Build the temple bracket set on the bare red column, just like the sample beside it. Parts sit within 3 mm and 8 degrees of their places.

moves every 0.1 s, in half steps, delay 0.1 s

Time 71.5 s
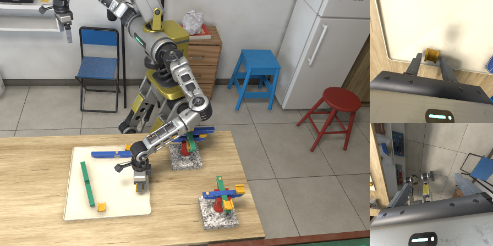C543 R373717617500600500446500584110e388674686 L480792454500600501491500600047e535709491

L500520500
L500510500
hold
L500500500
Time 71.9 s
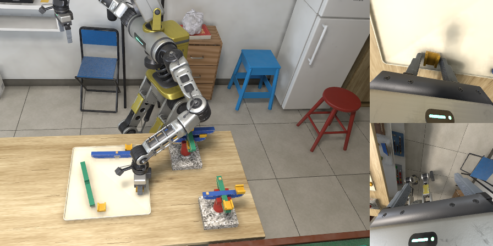C543 R373717617500600500446500584110e388674686 L480797454500600500491500600047e534710491

L500500500500500500460
L500500500500500500460
L500500500500500500468
hold
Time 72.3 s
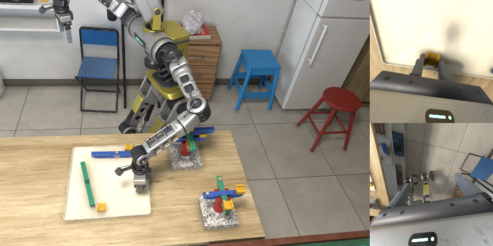C543 R373717617500600500446500584110e388674686 L480797454500600500491500600032e534710491

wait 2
L500486500
L501468499
L510444495
L524428492
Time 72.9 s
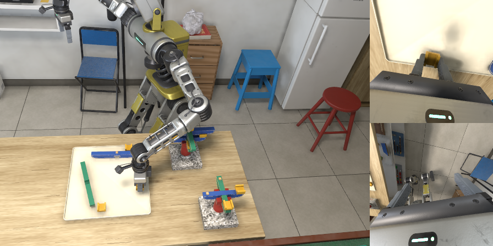C543 R373717617500600500446500584110e388674686 L480792454500600500491500600032e535710491

L545422484500498500500
L560424476500496500500
L570432472
L577438470500498500500
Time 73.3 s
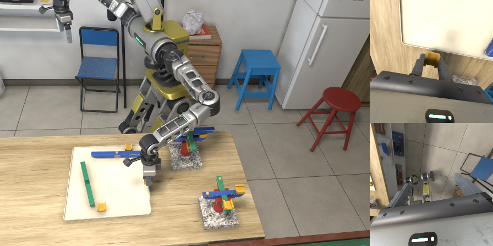C543 R373717617500600500446500584110e388674686 L491775450500600500489500599032e543705495

L582444470
L585450470501496499500
L586456465e526498516
L588460464499498499500e522500517
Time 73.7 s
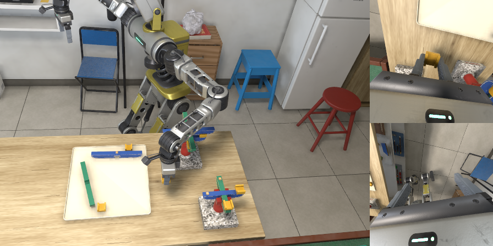C543 R373717617500600500446500584110e388674686 L509763443500600501487499599032e551702500

L591464467499498499500e517502511
L592466465500496500500
L593472464
L592478465499498499500
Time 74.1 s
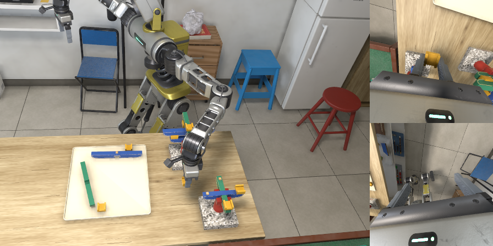C543 R373717617500600500446500584110e388675686 L529756435500600500485500599032e555702502

L584488468
L571498473500498497500
L546512483
L521520489
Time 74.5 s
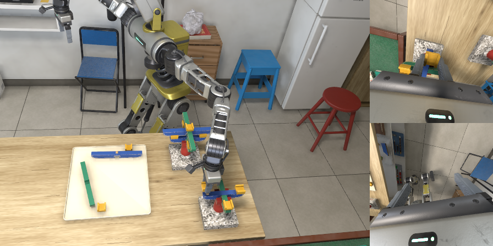C543 R373717617500600500446500584110e388675686 L546754429500600500484500599032e553702501

L507514495
hold
hold
hold
hold
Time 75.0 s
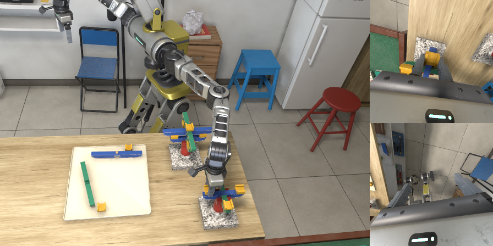C543 R373717617500600500446500584110e388675686 L547756428501600500484500599032e552702500

L499506501
L497510503
L499510501
L500508500
L500508500
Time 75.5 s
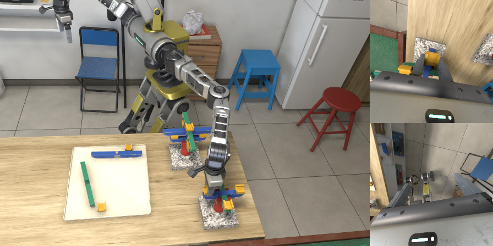C543 R373717617500600500446500584110e388675686 L547758428501600500484500599032e552702500

L499510501
L500510500
L500508500
L500504500
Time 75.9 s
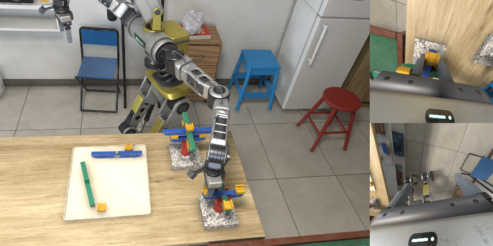C543 R373717617500600500446500584110e388675686 L547760428501600500484500599032e552702500

hold
hold
hold
hold
L500500500501500501510
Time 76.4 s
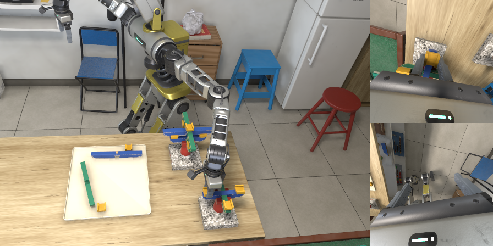C543 R373717617500600500446500584110e388675686 L547760428501600500484500599032e552702500

L500500500501500501509
hold
hold
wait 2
L500484500
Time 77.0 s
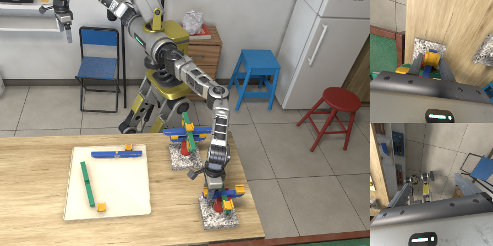C543 R373717617500600500446500584110e388675686 L547760428500600501484499599041e552702500

L497464503
L484446515500498500500
L465440533500492500500
L444458552499480501500
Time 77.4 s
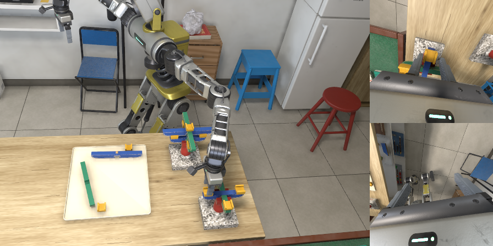C543 R373717617500600500446500584110e388675686 L544752431500600501483499599041e555701502

L431480567499470504500
L425496572499464504500
L424506571499462504506e530504530
L425512570500462506500e521506522
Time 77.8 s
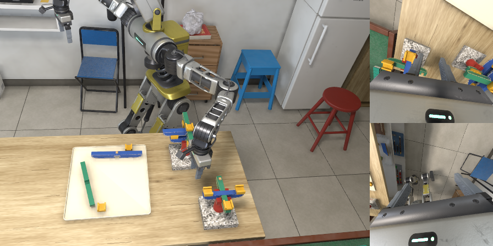C543 R373717617500600500446500584110e388675686 L531747443499600499465501594041e562700509

L426514568500462506500e515504516
L426516568499460504500
L428518567499460504500
L428520567499462504500
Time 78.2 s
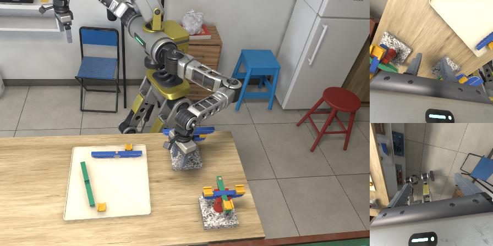C543 R373717617500600500446500584110e388674686 L516750458497600496439501579047e566701513

L428522567499462504500
L428526567496462504500
L429526565496462504500e487508482
L430528564497460503500
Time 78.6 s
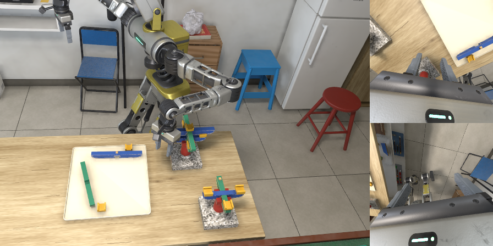C543 R373717617500600500446500584110e388674686 L498755474496600492417501556047e564701511

L432530562497460503500
L432534562497460503500
L432534562497462503500
L433538564496462502500
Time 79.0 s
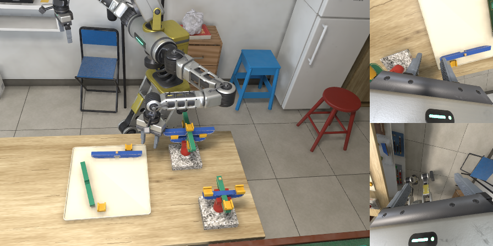C543 R373717617500600500446500584110e388674686 L485761486497599488406501533047e558702505

L435540562496460502500
L437546559496460502500
L442554558496462502500
L448564550497468500500
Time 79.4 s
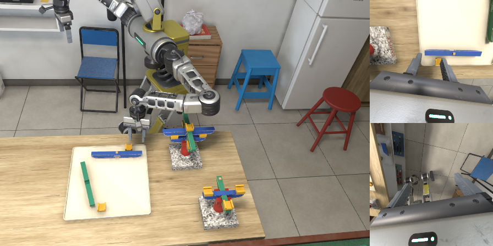C543 R373717617500600500446500584110e388674686 L471770499500599484400501505047e541705493

L458570540499478501500
L474560525499488501500
L491544510
L499524501
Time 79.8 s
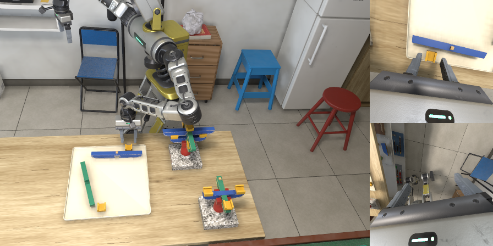C543 R372717617500600500446500584110e388674686 L462784508503598483401501488047e524713488

hold
hold
hold
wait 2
L500512500
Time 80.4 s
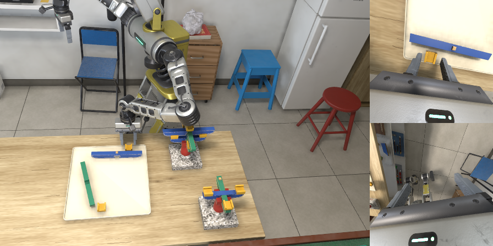C543 R373717617500600500446500584110e388674686 L462787508503598483401500488047e523714488

L500526500
L500534500
L500534500
L501528501
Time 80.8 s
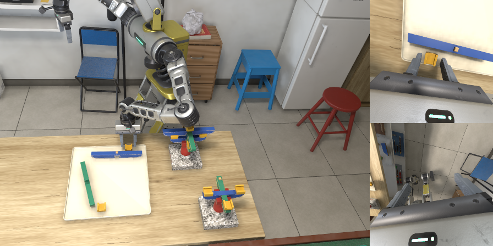C543 R373717617500600500446500584110e388674686 L462792508503598483401500488047e522716488

L501520501
hold
hold
L499500499500500500460
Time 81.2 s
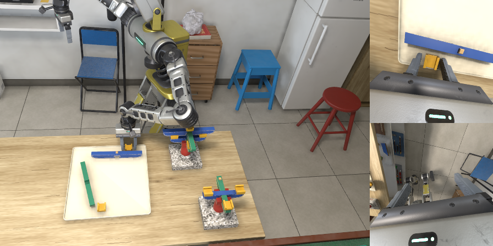C543 R373717617500600500446500584110e388674686 L462796509503598483401501488047e521717488

L499500499500500500460
L500500500500500500464
hold
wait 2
L500484500
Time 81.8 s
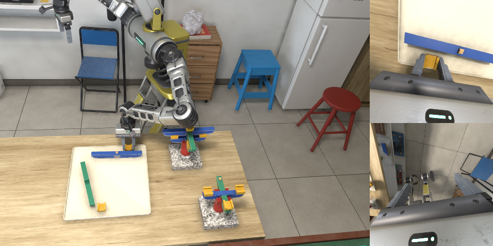C543 R373717617500600500446500584110e388674686 L462796508503598483401501488032e521717488

L501466499e508480497
L505442491
L512424484
L526418469
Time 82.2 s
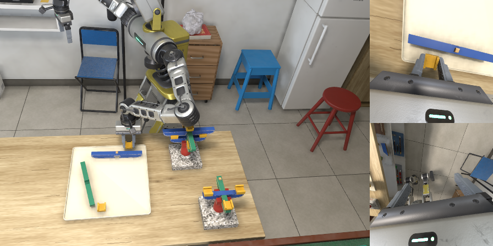C543 R372717617500600500446500584110e388675686 L462789508502598483401500488032e523714488

L539420455
L550428443
L557438438
L564446436
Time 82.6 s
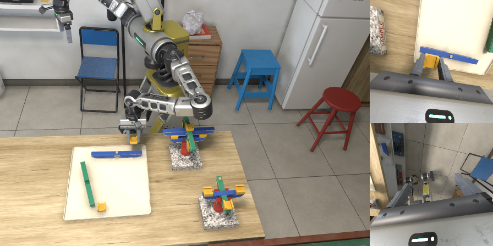C543 R373717617500600500446500584110e388674686 L470772499502599483401500488032e538706492

L568452435500498500500
L574460435
L577466435e559494549
L579470437499500499500e553500549
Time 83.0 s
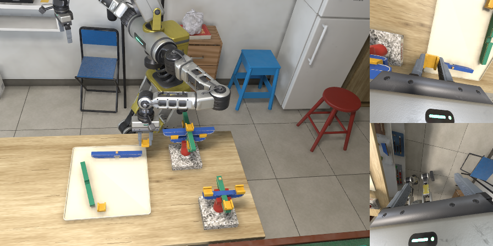C543 R373717617500600500446500584110e388674686 L485761485502599483401500487032e555702502

L581472439
L585476440
L587480441499498499500
L588482445
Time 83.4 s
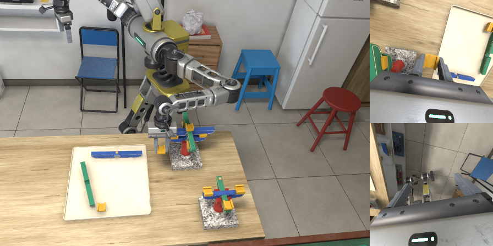C543 R373717617500600500446500584110e388674686 L502755471502599483401500487032e566701513

L590484447e523504532
L593488449
L593492452
L596492455
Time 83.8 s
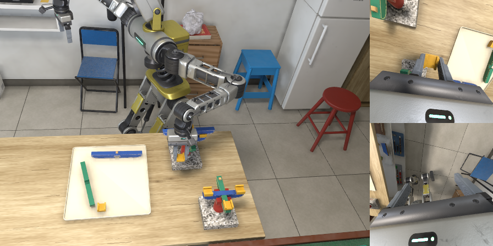C543 R373717617500600500446500584110e388674686 L522752459503598483401500486032e571701520

L596494458
L598500462500498500500
L598504465e505508507
L589510471
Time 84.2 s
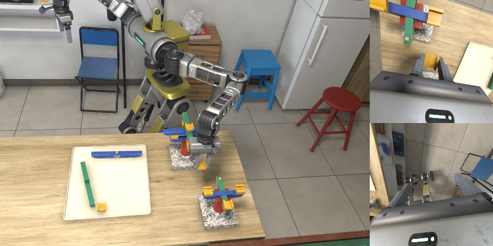C543 R373717617500600500446500584110e388674686 L546751449503599483401500485032e574701525

L575516477
L549520488
L524522495
L507514498
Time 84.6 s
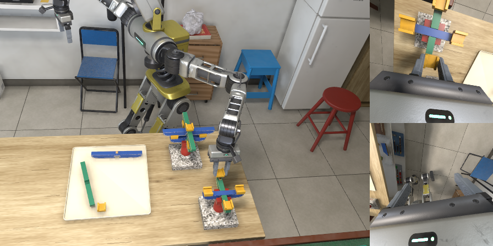C543 R373717617500600500446500584110e388674686 L559754445503598483401500485032e574702525

hold
hold
L500500500
hold
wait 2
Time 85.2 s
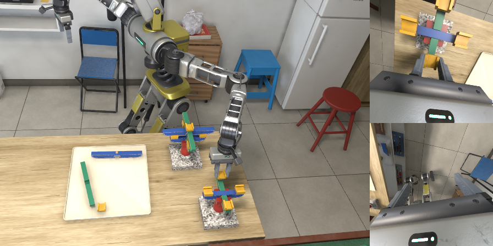C543 R373717617500600500446500584110e388674686 L560756445503598483401500485032e574702525

L500506500499500499500
L500510500
L501510501
L501508501
L500508500
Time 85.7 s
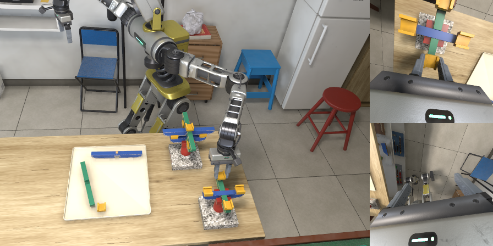C543 R373717617500600500446500584110e388674686 L560757445504598482401501485032e574702525

L501510499
L501510499
L500508500
hold
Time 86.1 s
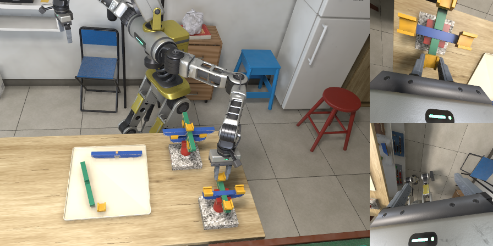C543 R373717617500600500446500584110e388674686 L561759445503598482401501485032e574702525

hold
hold
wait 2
L500500500501500499510
L500500500501500499509
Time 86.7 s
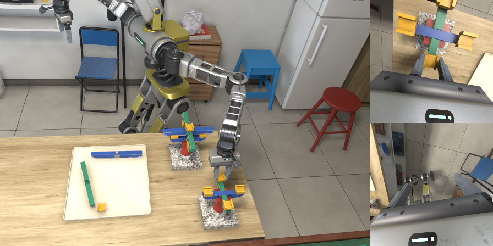C543 R373717617500600500446500584110e388674686 L560760445503598482401501485032e574702525

L500500500500500500500
hold
hold
hold
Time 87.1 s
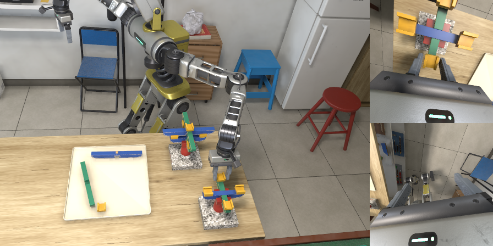C543 R373717617500600500446500584110e388674686 L560760445504598482401501485041e574702525

L500484500
L496464499
L477446501
L452438505500498500500
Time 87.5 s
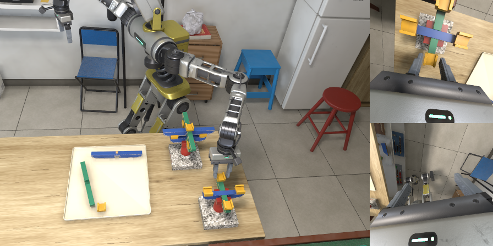C543 R373717617500600500446500584110e388674686 L560755445504598482401501485041e574702525

L425450507499496499500
L406472508496496499500e489500482
L396492510496496499500
L393502510497494500493
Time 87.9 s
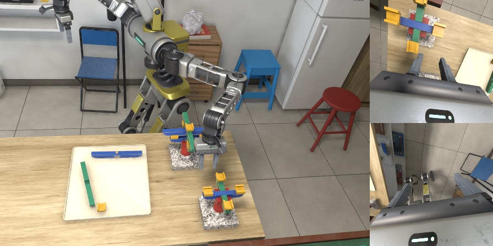C543 R373717617500600500446500584110e388674686 L543746447505598480402502483041e572700522

L393510510497494500500
L394514511496494502500
L394518511496494502500
L396522510497496500500
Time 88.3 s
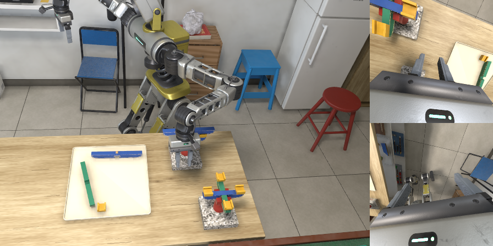C543 R373717617500600500446500584110e388674686 L519748449506597478402501478034e567700514

L396526510496496499500
L396528510496494499500
L397528511497494500500
L398530510497494500500
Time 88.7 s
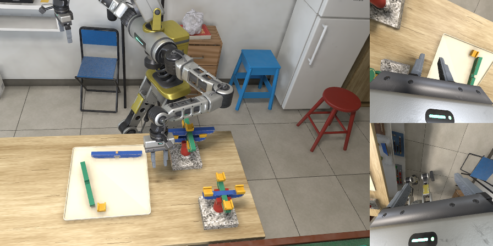C543 R373717617500600500446500584110e388674686 L496754451508597475403501474034e556701503

L398530510494494500500
L398532510
L398534510497496500500
L398536510496494499500e409518466
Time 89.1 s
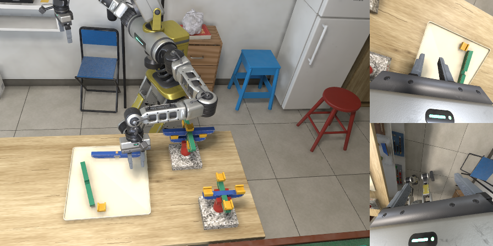C543 R373717617500600500446500584110e388675686 L474760454509596473404501471034e540705493

L400538511496494499500
L401536510494494500500
L403540511
L401542510497496500500
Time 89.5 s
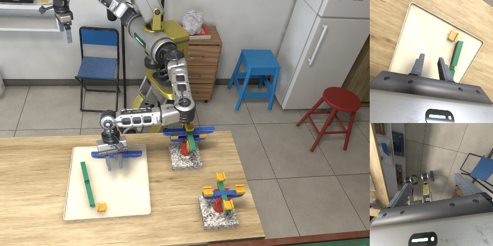C543 R373717617500600500446500584110e388674686 L452769456511595471406501466034e519709487

L401544510496494499500
L404544510
L415546509497498500500e406520517
L431546507497498500500
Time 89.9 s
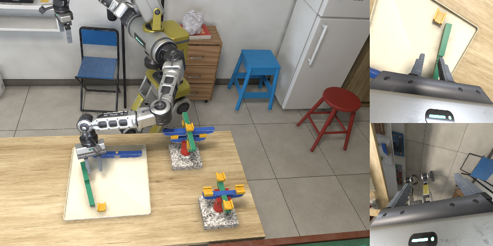C543 R372717617500600500446500584110e388674686 L431778458513594469407501463034e497716487

L455540505
L479534502
L494518500
L500506500
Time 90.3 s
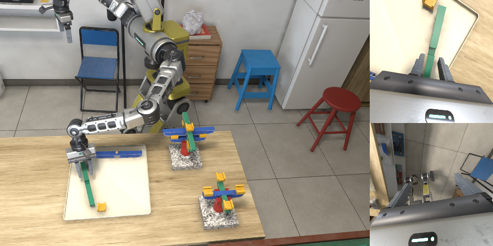C543 R373717617500600500446500584110e388675686 L423787459514594468407501462034e485719491

hold
hold
hold
L500512500
L500524500
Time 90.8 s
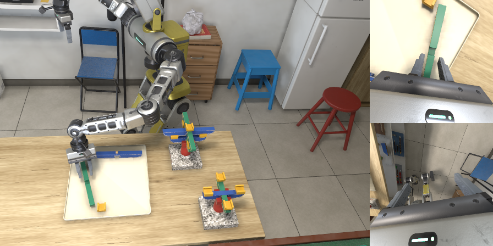C543 R373717617500600500446500584110e388675686 L423787459513594468407500462034e485720491

L500532500
L500532500
L501528501
L500520500
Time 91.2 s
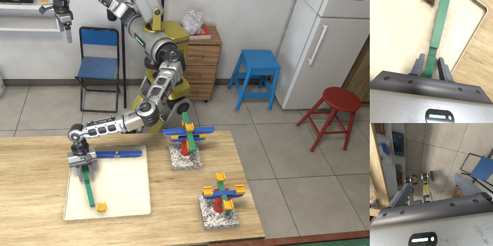C543 R373717617500600500446500584110e388675686 L423794459514594468407501462034e484723492

L500510500
hold
hold
L500500500500500500466
hold
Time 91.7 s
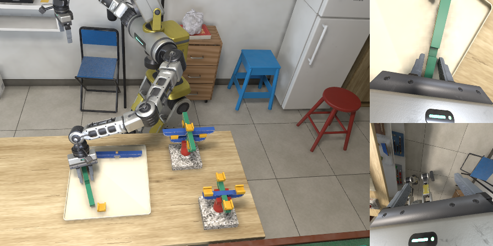C543 R373717617500600500446500584110e388675686 L423796459513594468407501462034e483724493

hold
hold
hold
hold
L500484500
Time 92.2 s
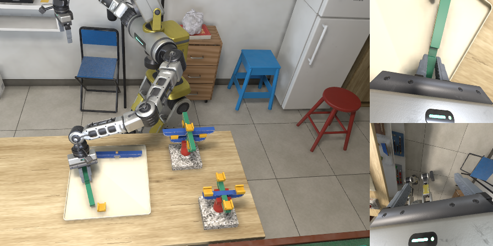C543 R373717617500600500446500584110e388675686 L423796459513594468407501462019e483724493

L500466500
L504440498
L513422498e523464483
L532414494500502500500e544456478
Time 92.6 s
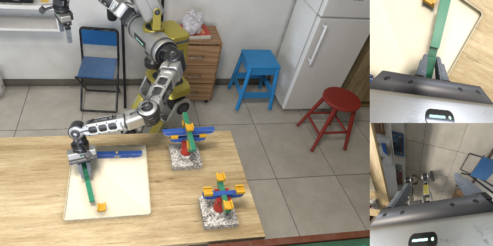C543 R372717617500600500446500584110e388675686 L424784459513594468407500463019e487719490

L553414489e564458478
L572424487500504500500e578464480
L581434485500506500500
L588444484
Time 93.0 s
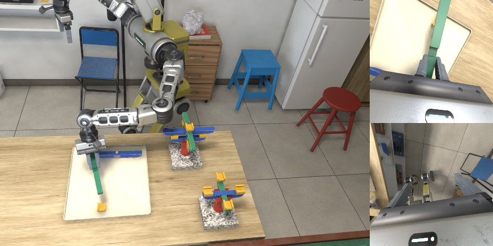C543 R373717617500600500446500584110e388675686 L436769457512594467406500465019e498712487

L594452483501504499500
L595458482501506499500
L597462483
L600468483500504500500
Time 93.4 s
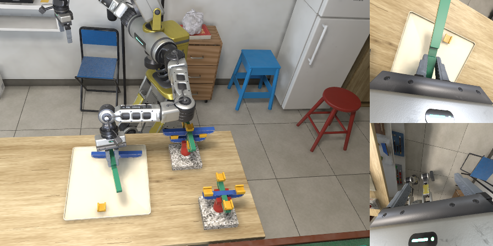C543 R373717617500600500446500584110e388675686 L457759453511594468405500469019e519708487

L601470482500506500500
L601474482
L601476482499504499500
L603480483499506499500
